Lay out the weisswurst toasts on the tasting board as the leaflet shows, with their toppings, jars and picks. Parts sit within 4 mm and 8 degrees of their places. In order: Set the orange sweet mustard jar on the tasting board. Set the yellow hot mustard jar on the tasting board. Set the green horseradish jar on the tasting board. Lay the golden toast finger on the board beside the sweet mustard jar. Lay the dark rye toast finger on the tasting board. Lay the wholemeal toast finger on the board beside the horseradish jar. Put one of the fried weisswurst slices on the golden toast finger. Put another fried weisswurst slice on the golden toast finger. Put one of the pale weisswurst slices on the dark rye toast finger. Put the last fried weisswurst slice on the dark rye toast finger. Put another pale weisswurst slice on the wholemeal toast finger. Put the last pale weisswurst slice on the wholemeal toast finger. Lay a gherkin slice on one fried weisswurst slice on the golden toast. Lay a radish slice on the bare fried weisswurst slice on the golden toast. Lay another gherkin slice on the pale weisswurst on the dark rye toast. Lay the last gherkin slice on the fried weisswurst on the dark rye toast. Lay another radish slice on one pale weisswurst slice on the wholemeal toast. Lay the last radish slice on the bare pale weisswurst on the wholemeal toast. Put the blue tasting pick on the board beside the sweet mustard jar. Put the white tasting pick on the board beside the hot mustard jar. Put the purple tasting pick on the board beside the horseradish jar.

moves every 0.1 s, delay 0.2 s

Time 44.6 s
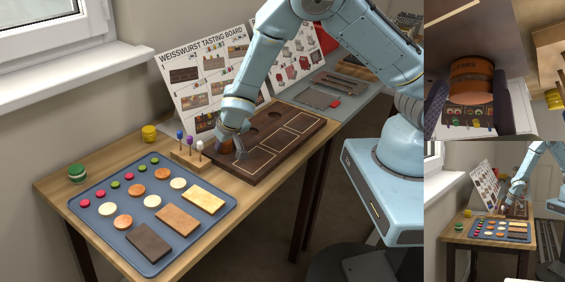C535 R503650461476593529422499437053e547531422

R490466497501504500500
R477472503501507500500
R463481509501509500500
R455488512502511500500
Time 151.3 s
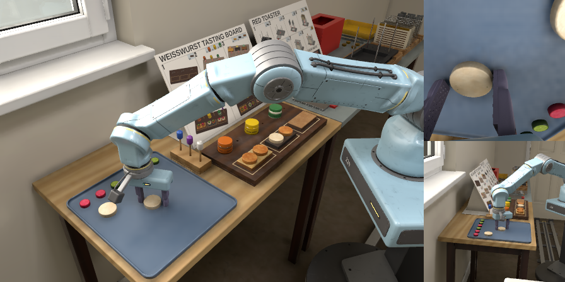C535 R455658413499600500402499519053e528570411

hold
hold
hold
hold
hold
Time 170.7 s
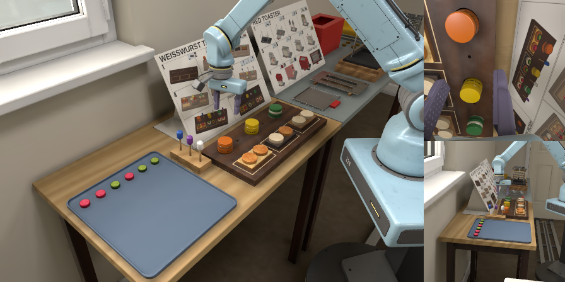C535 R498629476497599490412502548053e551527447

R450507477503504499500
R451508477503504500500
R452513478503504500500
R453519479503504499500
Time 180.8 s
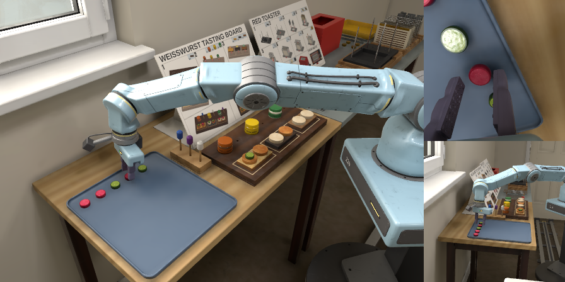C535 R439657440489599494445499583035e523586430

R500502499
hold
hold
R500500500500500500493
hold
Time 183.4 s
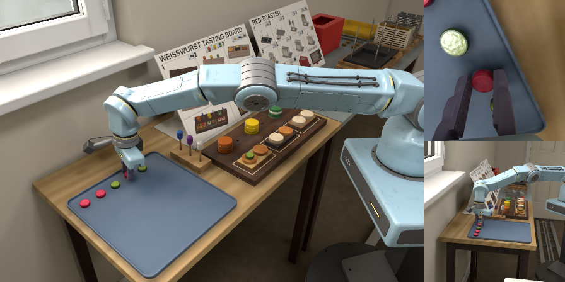C535 R439656439489599494445499583025e523586430

hold
R502489501
R506478502
R515470504
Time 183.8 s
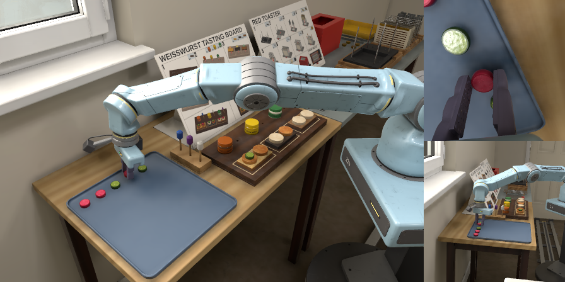C535 R439655439489599494445499583025e523584429

R523470505
R530470506
R536477507
R542483508500500499500
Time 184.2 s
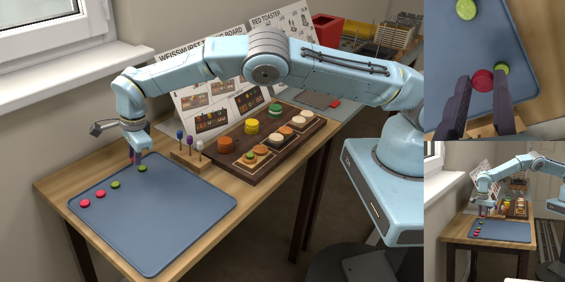C535 R448642441488599494445499583025e528562426

R548485510
R552487511
R554491512
R554493513
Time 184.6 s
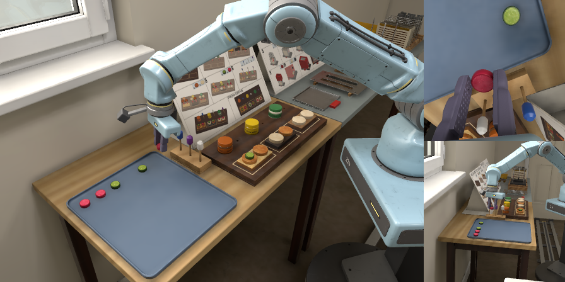C535 R468635445488599494444499583025e539541424

R555494513
R555496512
R554498512
R555499513
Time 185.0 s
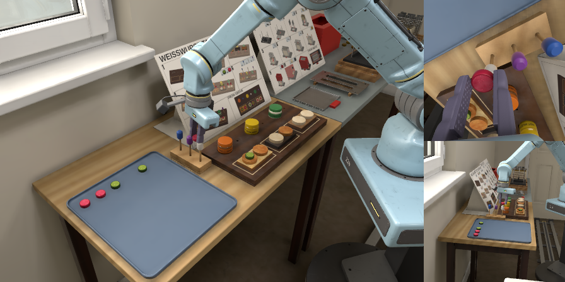C535 R492633450488599494444499583025e551526427

R554502513e525478520
R553506513e522482523
R551512513e516489524
R545519510e509496526
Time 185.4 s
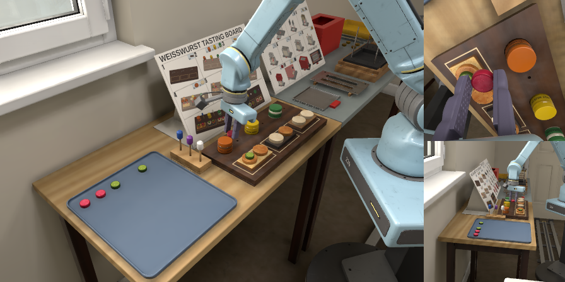C535 R515634455489599494444499583025e562516435

R533525507e499505528
R520527504e491511528
R509523502e489512523
R504517501e491510516
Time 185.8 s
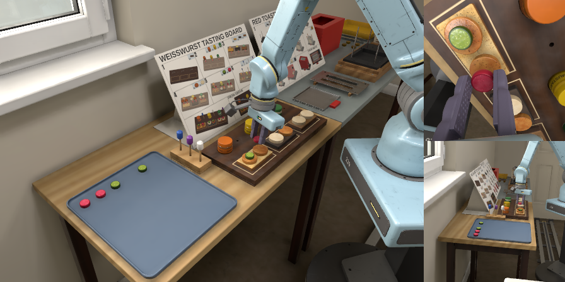C535 R530644458489599494444499583025e562517447

R500508500e496506508
Re499502502
hold
hold
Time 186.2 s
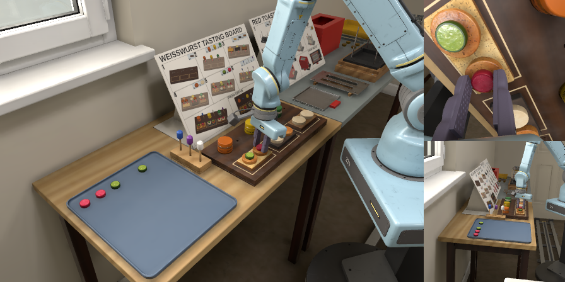C535 R531648459489599494444499583025e560520451

R500500500500500500514
hold
hold
hold
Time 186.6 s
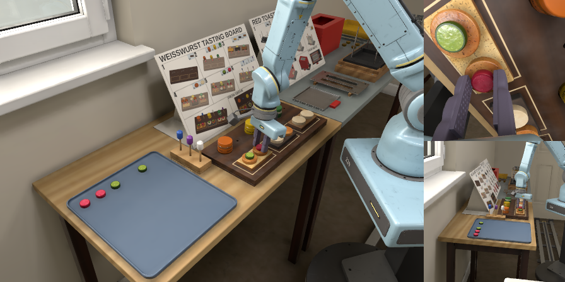C535 R531648459489599494445499583033e560520451

R500498500
R499489501
R497478502500499500500
R488470499500497500500
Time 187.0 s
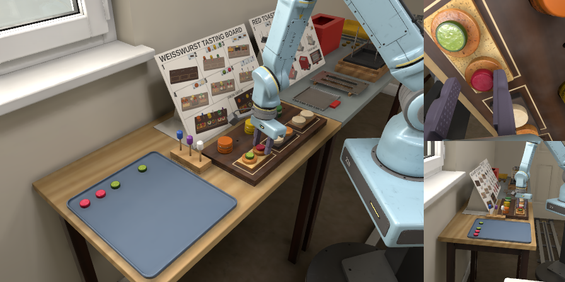C535 R531646459489599494444499583039e561519449

R477469496501495500500
R463475492502492499500
R452485490502490498500
R446494489502490498500
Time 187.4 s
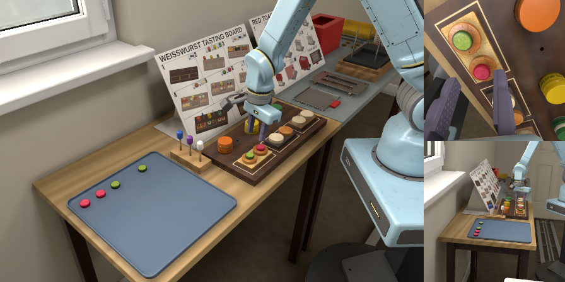C535 R521634457490599494438498579039e564515437

R447499489502490499500
R447502490502490499500
R446505491502490499500
R446507491502489499500
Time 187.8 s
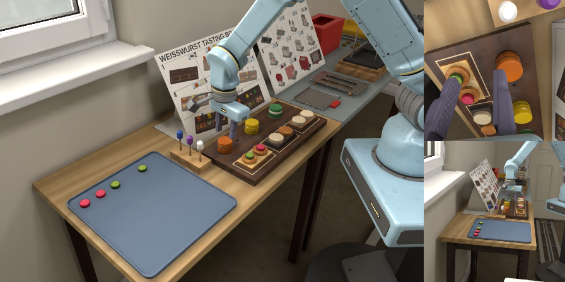C535 R498632453494600496427498568039e553524430

R446508491502489500500
R447509492502490500500
R447511492501490499500
R452513494501490499500
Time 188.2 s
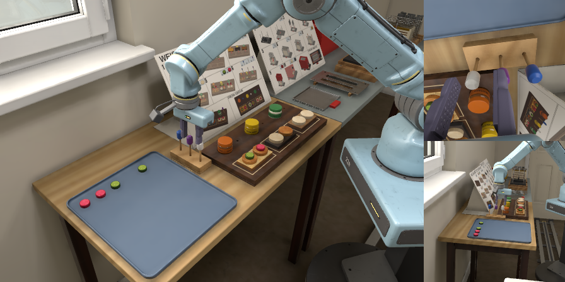C535 R475635449496600498417497556039e541539427

R456514495501491499500
R462515496501492499500
R467518497501493500500
R471520498501493500500
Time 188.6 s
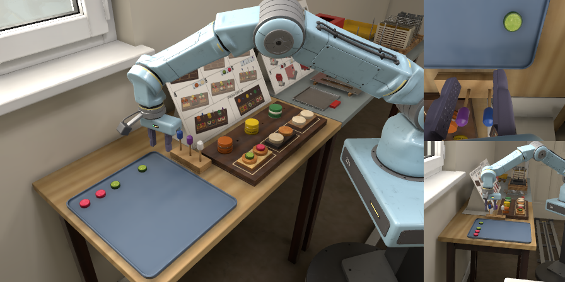C535 R456641447499600499410499544039e530559429

R477521498501494500500
R485524499500497500500
R492520499
R497511500
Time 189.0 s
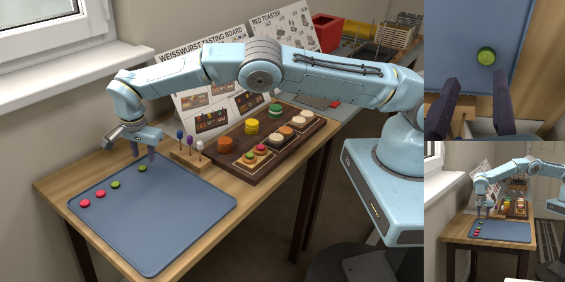C535 R446650446500600500407500537039e524579432

hold
hold
R500500500500499500500
hold
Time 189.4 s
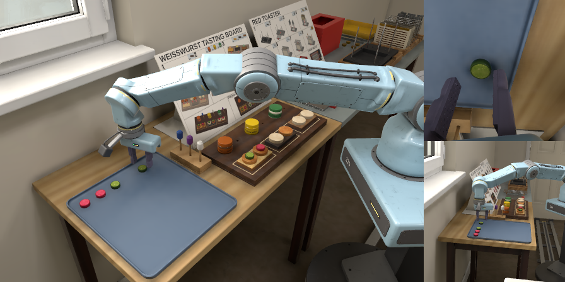C535 R445653446499600500407499537039e524582433

hold
R500506501500500500495
R501512502
R502513502
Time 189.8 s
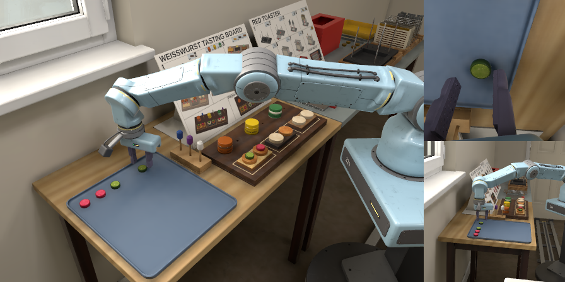C535 R445654446499600500407499536039e523582433

R502509500
R501505499
hold
hold
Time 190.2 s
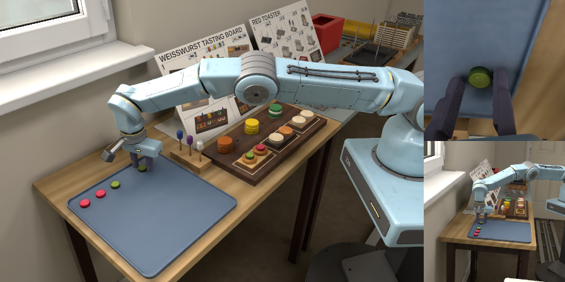C535 R446658447499600500407499536034e523584433

hold
R500500500500500500493
hold
hold
hold
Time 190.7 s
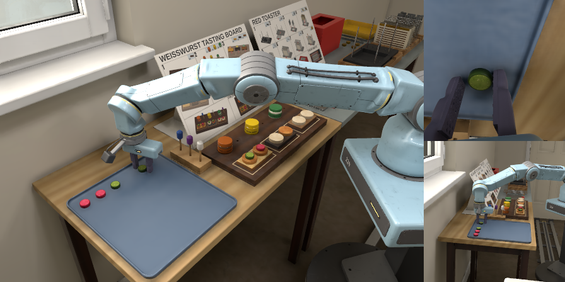C535 R446658446499600500407499536027e523584433

hold
hold
hold
R500500500500500500497
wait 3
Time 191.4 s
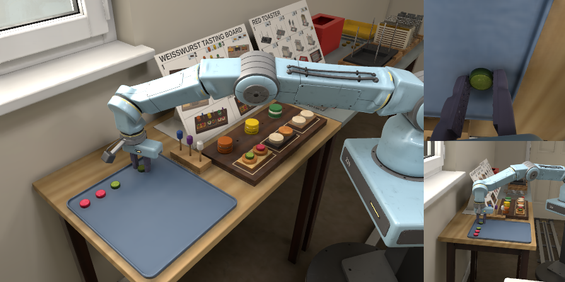C535 R446658446499600500407499536025e523584433

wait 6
R500498500
R500496500
R500495500
R500496500
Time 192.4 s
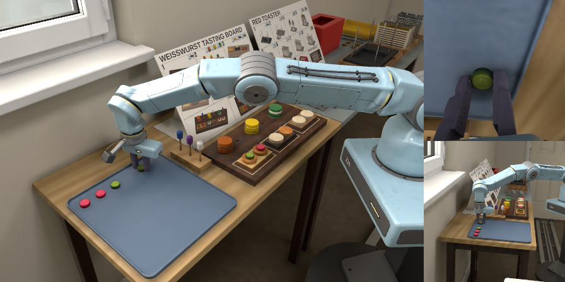C535 R446658446499600500407499536024e523583433

hold
hold
hold
R501489501
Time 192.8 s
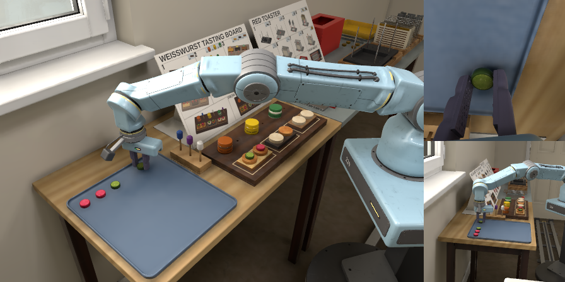C535 R446656446499600500407499536025e523582433

R504476501
R513464504
R523461507
R533465509
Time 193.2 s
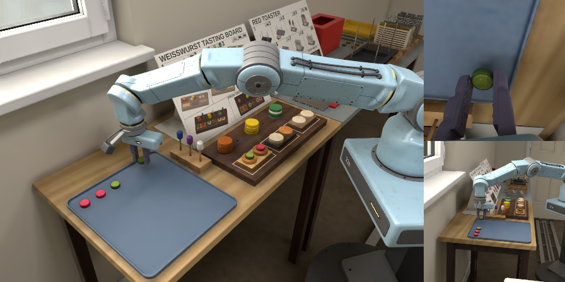C535 R448648447499600500407499536024e525572432

R540475510
R546482512
R550486514
R552489514
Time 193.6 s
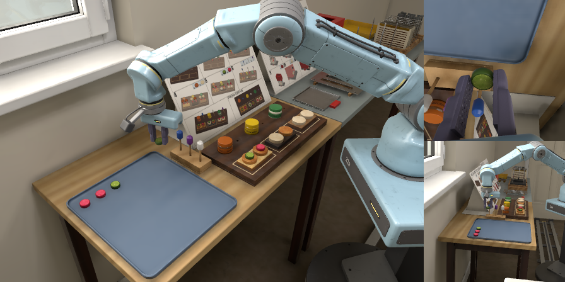C535 R465636452499600500407499536024e535548430

R552492515
R553495515
R553496515e527469511
R554497515
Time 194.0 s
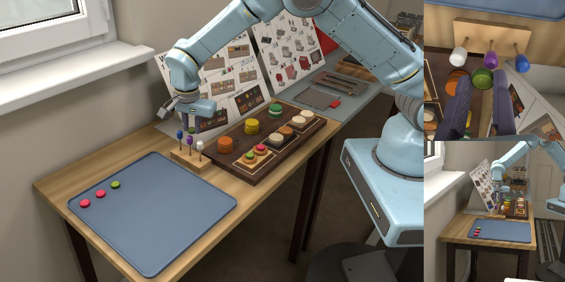C535 R487632458499600500407499536024e547530432

R554498516
R554499515
R553500515
R552504515
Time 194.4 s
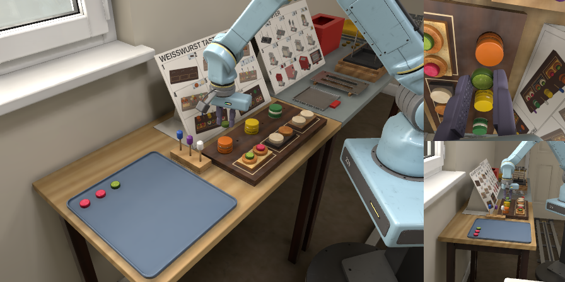C535 R511631464499600500407499536024e559519437

R552507515
R549513514
R546519513
R534525510
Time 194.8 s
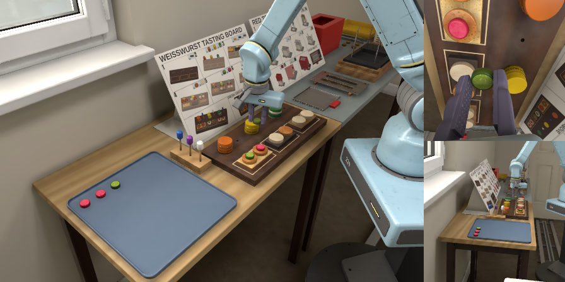C535 R533635470499600500407499536025e567514444

R521528506
R510525503
R504518501
R501510500
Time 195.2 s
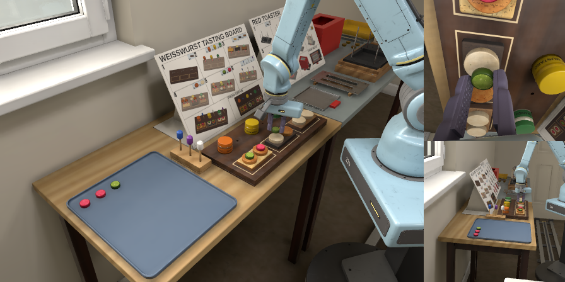C535 R544646473499600500407499536025e564518454

hold
hold
hold
R500500500500500500515
hold
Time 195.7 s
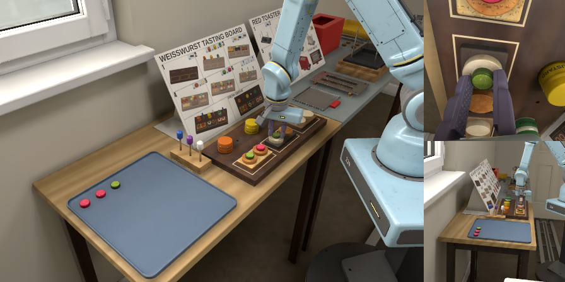C535 R544648473499600500407499536025e563519456

hold
hold
hold
R498492500
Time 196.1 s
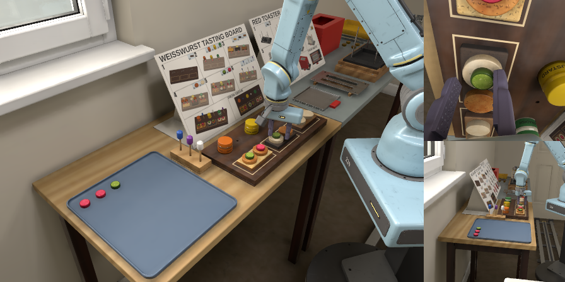C535 R544648473499600500407499536040e563519456

R496481500500501500500
R487472496500503501500
R475468490499505502500
R462474485498507502500
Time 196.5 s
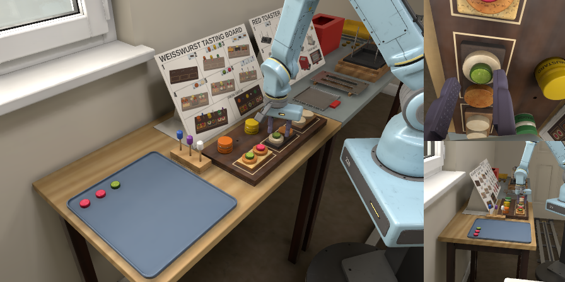C535 R543643473499600500407499537040e566515450

R453482481498509503500e495501480
R448491479498509503500
R448496479498509503500
R447499479498509503500
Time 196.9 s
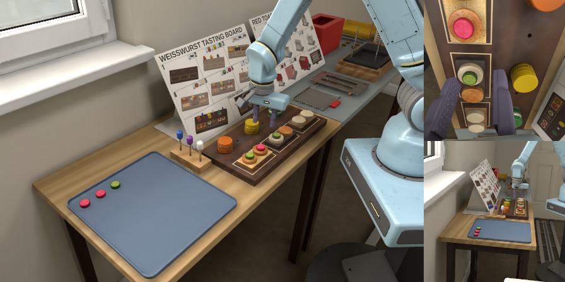C535 R525633466495600498412497547040e565515441

R447501480497509503500
R447503480497509504500
R446505480497509504500
R447505479497509503500
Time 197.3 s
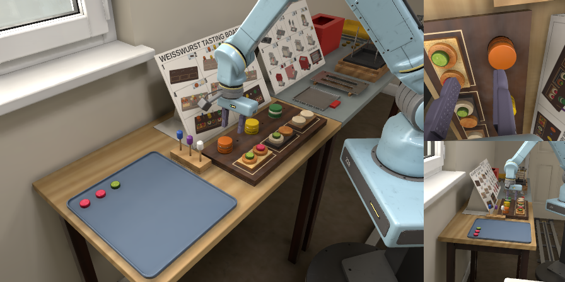C535 R502632458491599495419496559040e555522434

R447506480497509503500
R446507480497509503500
R447508481497509503500
R448509482497509503500
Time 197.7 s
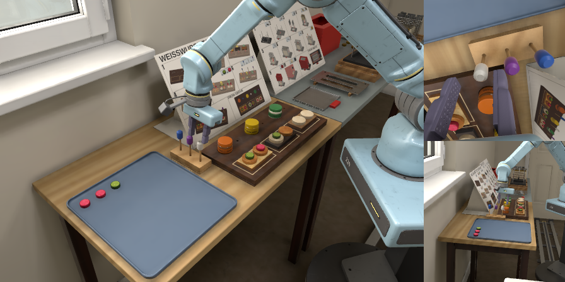C535 R479634449486599492429495570040e544534428

R448510481497509503500
R448512482497509503500
R450514483496509503500
R455517485496508503500
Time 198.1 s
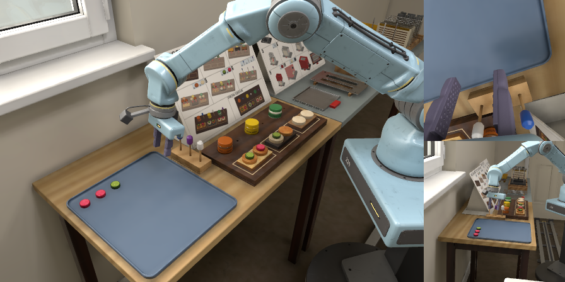C535 R457638440482598490439496579040e533551424

R461519487497507503500
R466520490498506503500
R474522492498504502500
R482523496499503501500
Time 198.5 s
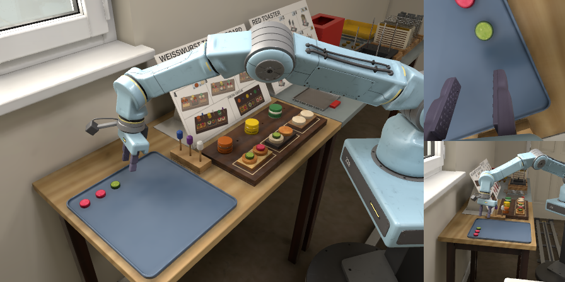C535 R438645433477597488449499586040e525573425

R491515499
R497507500
hold
hold
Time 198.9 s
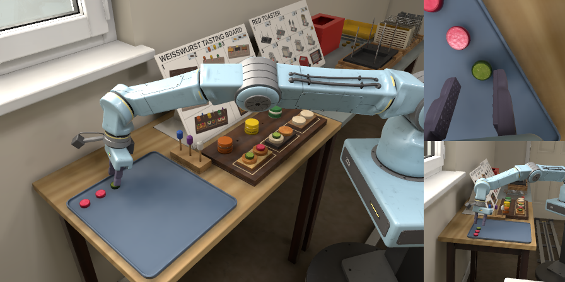C535 R432652431476596488452499588040e523585427

hold
hold
R499506500500500500495
R499512499
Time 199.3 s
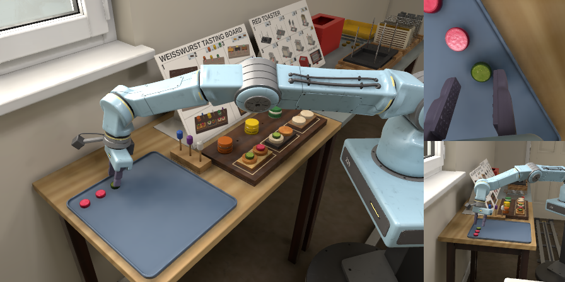C535 R432653432475596488452499588040e523585427

R499513499
R499510498
hold
R500502499
